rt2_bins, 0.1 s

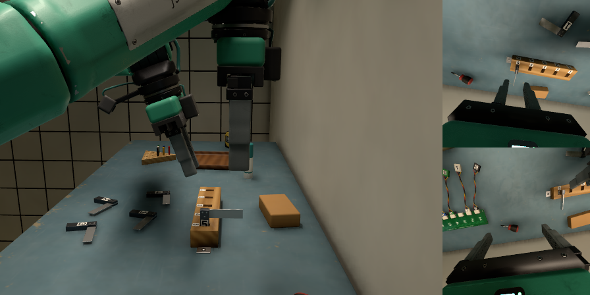R 671 -172 1022, 0 0 -100, 0 100 0, 110. L 595 15 943, 34 -1 -94, 1 100 -1, 32. Camera 660 -610 1124, -2 97 -23, 100 2 1

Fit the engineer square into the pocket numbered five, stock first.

0 128 128 128 128 128 128 0 125 128 131 128 128 128 181
